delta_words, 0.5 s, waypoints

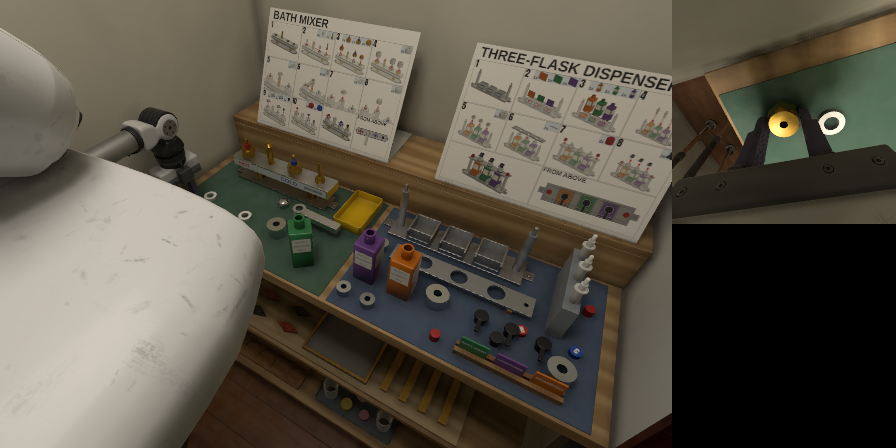R -404 653 775, 1 100 1, 56 -1 83, 38. Camera 676, -1 69 72, 100 1 0

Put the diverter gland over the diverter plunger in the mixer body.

R right 6 up 27 ccw 3 close 16
